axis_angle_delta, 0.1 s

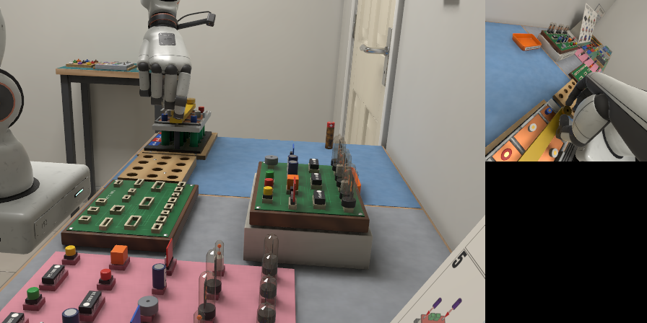R 375 201 86, -1 0 -100, 30 -95 -1, 12, tips 24 42 155, 25 90 156, 9 61 105, -14 59 92, -31 57 83. Base. Camera 610 -862 338, -8 95 -31, 100 9 4

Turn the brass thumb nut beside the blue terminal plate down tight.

position: 0.1 -0.1 0.1; rotation: 0.00 -0.02 1.00 26.9; gripper: 1.2; thumb: 0.0 0.0 0.0; index: 0.0 -0.1 0.0; middle: 0.0 0.0 0.0; ring: 0.0 -0.1 0.2; little: 0.1 -0.1 0.1
base: 0.0 0.0 0.0
